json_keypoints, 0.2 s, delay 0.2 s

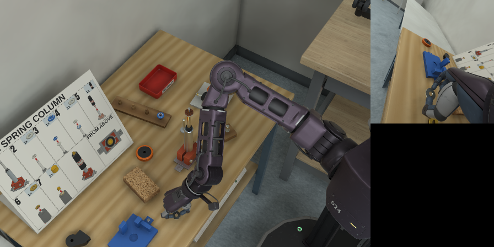R 453 -304 39, 0 0 -100, 96 -28 0, 11, tips 15 23 91, 15 55 92, 5 37 54, -8 35 48, -18 35 43. Base. Camera 752 194 1283, -33 -50 -80, -83 55 0
{"arm": {"points": [453.8, -304.3, 158.7, 438.7, -300.1, 38.7, 468.1, -308.8, 38.6], "thumb": [14.9, 22.6, 90.5], "index": [14.8, 54.6, 92.4], "middle": [5.4, 37.0, 54.2], "ring": [-8.1, 35.2, 48.3], "little": [-18.0, 34.8, 43.5]}, "base": [0.0, 0.0, 0.000]}

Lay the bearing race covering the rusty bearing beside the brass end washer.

{"arm": {"points": [454.3, -301.8, 122.8, 444.8, -299.1, 2.8, 464.0, -304.7, 2.9], "thumb": [13.9, 24.6, 89.5], "index": [15.8, 48.6, 89.4], "middle": [5.4, 37.1, 54.2], "ring": [-8.2, 34.9, 48.6], "little": [-17.8, 34.9, 43.4]}, "base": [0.0, -0.1, 0.001]}
